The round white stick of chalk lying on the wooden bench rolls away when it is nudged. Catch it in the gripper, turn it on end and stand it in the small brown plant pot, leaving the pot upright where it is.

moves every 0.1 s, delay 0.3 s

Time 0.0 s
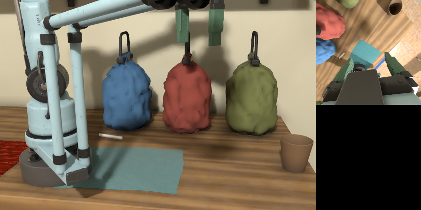C516 R522517440500600500559500419094

hold
R495504503499503501500
R488509508498507504487
R477518515496512507500
R468526522495517510470
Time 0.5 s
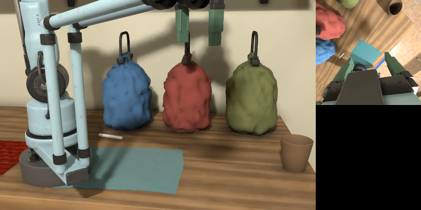C516 R522517440500600500558500418094

R461534527494520511500
R458539530495522513460
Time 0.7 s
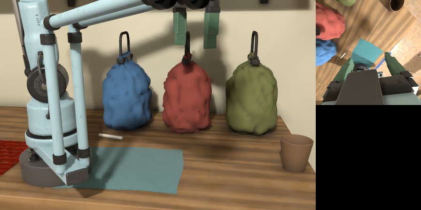C516 R518520443495600497552500414094

R456543531496522513461
R457544531498522514462
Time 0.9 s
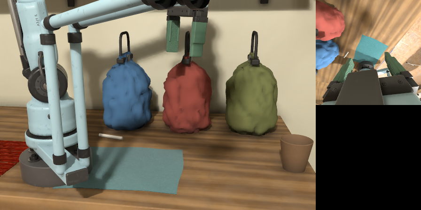C516 R511526448488599494540500408086

R457545531499522514500
R459546531500522514488
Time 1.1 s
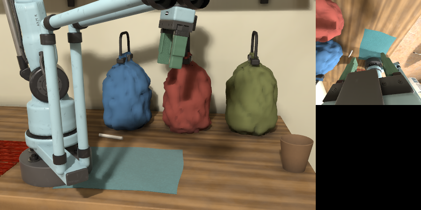C516 R504532452481598494529499404064

R461548530500523515500
R463549529502524516500
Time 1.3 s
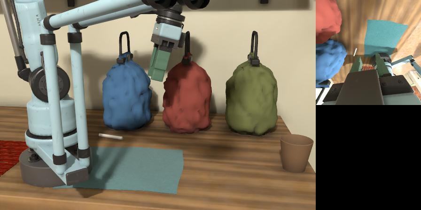C516 R496541458471596495515500401035

R469545525503523515500
R475539520504522514500
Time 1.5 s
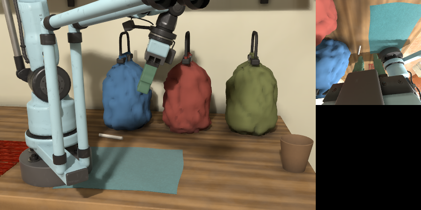C516 R488551464462593500500500400030

R484529514504518511500
R491520509503514508500
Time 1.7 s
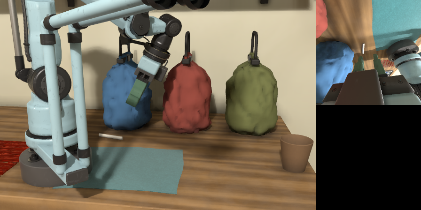C516 R479562470452587509480500402030

R496511504502508505500
R499504502501504502500
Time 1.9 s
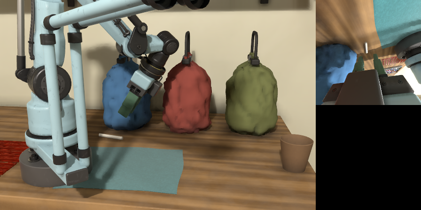C516 R475569473446582518468500405030

R500501500
hold
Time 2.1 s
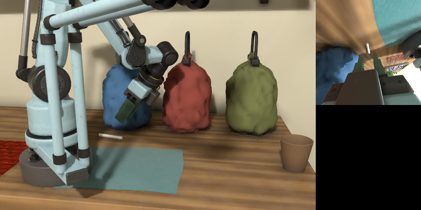C516 R474571474445580523462500408030

hold
R498506501
